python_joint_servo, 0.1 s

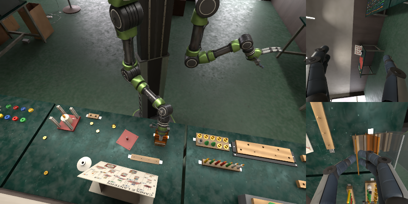R joints -19 -9 94 -34 -62 -119, 441 -154 149, 0 0 -100, -85 53 0, 4, tips 0 -10 146, 12 11 146, -12 10 147. L joints 59 -5 132 -1 -85 0, 339 664 511, 49 86 -14, -8 -12 -99, 126, tips 0 75 145, 12 -74 147, -12 -74 147. Torso joints 833. Base. Camera 818 -401 1176, -53 24 -81, 38 92 3
right.servo_j([-0.334, -0.155, 1.642, -0.602, -1.085, -2.078])
right.gripper.move(0.004)
right.move_thumb(0.000, -0.010, 0.146)
right.move_index(0.012, 0.011, 0.146)
right.move_middle(-0.012, 0.010, 0.147)
left.servo_j([1.038, -0.086, 2.303, -0.010, -1.487, 0.007])
left.gripper.move(0.126)
left.move_thumb(0.000, 0.075, 0.145)
left.move_index(0.012, -0.074, 0.147)
left.move_middle(-0.012, -0.074, 0.147)
torso.move(0.833)
base.move(0.000, 0.000, 0.000)

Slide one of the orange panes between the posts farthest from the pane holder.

right.gripper.move(0.000)
right.move_thumb(0.000, -0.005, 0.146)
right.move_index(0.012, 0.006, 0.146)
right.move_middle(-0.012, 0.005, 0.147)
